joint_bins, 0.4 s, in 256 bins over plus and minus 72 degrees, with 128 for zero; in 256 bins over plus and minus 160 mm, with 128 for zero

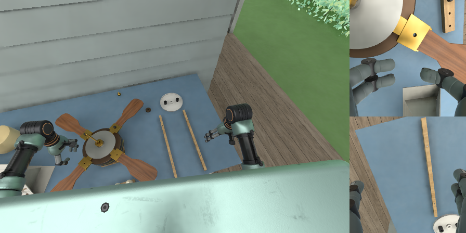R joints -9 10 119 10 -109 -85, 358 -270 247, 0 0 -100, 0 100 0, 126, tips 0 -75 146, 12 74 147, -12 74 147. L joints -5 45 88 42 -93 -9, 354 504 205, -17 4 -99, -98 14 17, 32, tips 0 25 129, 12 -24 130, -12 -24 130. Torso joints 932. Base. Camera 119 -5 917, 50 -5 -87, -10 -99 0

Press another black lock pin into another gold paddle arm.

128 128 128 128 128 128 255 128 128 128 128 128 128 128 128 128 100 126 152 123 132 139 65 128 128 128 128 128 128 128 128 128 128 128 128 128
